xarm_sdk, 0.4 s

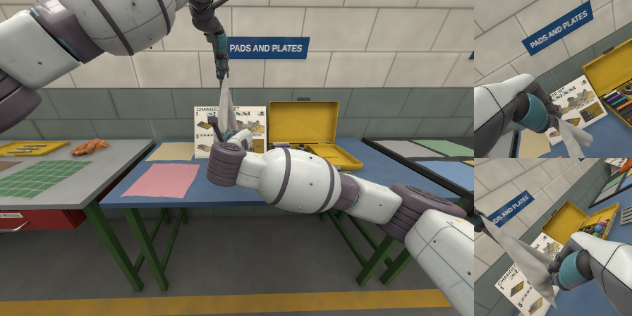R 822 41 1082, 83 50 -24, 52 -86 1, 0, tips 18 53 153, 30 62 155, 6 62 153. L 902 53 1293, 17 -9 -98, -99 1 -17, 0, tips 20 -52 153, 34 -61 154, 7 -61 154. Base. Camera 258 0 1301, 88 0 -48, 0 -100 0
right.set_servo_cartesian([821.5, 40.5, 1081.5, 177.8, -76.0, 33.3])
right.set_gripper_position(0)
right.move_thumb(17.6, 52.6, 153.0)
right.move_index(29.8, 62.3, 154.8)
right.move_middle(5.5, 61.7, 153.2)
left.set_servo_cartesian([902.0, 52.9, 1293.4, -170.3, -5.0, -91.6])
left.set_gripper_position(0)
left.move_thumb(20.4, -52.3, 153.0)
left.move_index(34.0, -60.6, 154.4)
left.move_middle(7.0, -60.6, 154.5)
base.move(0.0, 0.0, 0.0)

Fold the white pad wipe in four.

right.set_servo_cartesian([823.7, 47.0, 1078.5, 179.0, -77.7, 29.4])
right.set_gripper_position(2)
right.move_thumb(24.2, 80.2, 141.3)
right.move_index(28.5, 41.9, 145.6)
right.move_middle(6.9, 54.6, 149.8)
left.set_servo_cartesian([904.2, 47.4, 1296.4, -169.8, -5.1, -91.3])
left.move_thumb(24.6, -79.5, 141.7)
left.move_index(28.1, -42.9, 146.7)
left.move_middle(7.1, -52.2, 149.8)
